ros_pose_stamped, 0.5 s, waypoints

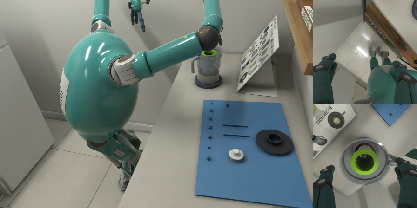R 534 -110 203, -1 -1 -100, -98 -17 1, 126, tips 0 -80 143, 12 78 145, -12 78 144. L 287 236 278, 0 0 -100, 0 -100 0, 126, tips 0 75 145, 12 -74 147, -12 -74 147. Base. Camera -142 -1112 767, 27 75 -60, 91 -40 -9
right_pose: {position: {x: 0.5337, y: -0.1102, z: 0.2031}, orientation: {x: 0.766, y: -0.643, z: -0.001, w: 0.006}}
right_gripper: {position: 0.1261}
right_thumb: {thumb_x: 0.0000, thumb_y: -0.0801, thumb_z: 0.1432}
right_index: {index_x: 0.0115, index_y: 0.0777, index_z: 0.1447}
right_middle: {middle_x: -0.0115, middle_y: 0.0783, middle_z: 0.1440}
left_pose: {position: {x: 0.2873, y: 0.2362, z: 0.2779}, orientation: {x: 1.000, y: 0.000, z: 0.000, w: 0.000}}
left_gripper: {position: 0.1261}
left_thumb: {thumb_x: 0.0000, thumb_y: 0.0751, thumb_z: 0.1454}
left_index: {index_x: 0.0115, index_y: -0.0740, index_z: 0.1465}
left_middle: {middle_x: -0.0115, middle_y: -0.0741, middle_z: 0.1465}
base: {forward: 0.0000, left: 0.0000, turn_left: 0.000}

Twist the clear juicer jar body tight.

right_pose: {position: {x: 0.5337, y: -0.1100, z: 0.1932}, orientation: {x: 0.896, y: -0.443, z: -0.003, w: 0.004}}
right_thumb: {thumb_x: 0.0000, thumb_y: -0.0800, thumb_z: 0.1433}
right_index: {index_x: 0.0115, index_y: 0.0780, index_z: 0.1445}
right_middle: {middle_x: -0.0115, middle_y: 0.0782, middle_z: 0.1445}
left_pose: {position: {x: 0.2868, y: 0.2358, z: 0.2780}, orientation: {x: 1.000, y: 0.000, z: 0.000, w: 0.000}}
base: {forward: -0.0001, left: -0.0001, turn_left: 0.000}
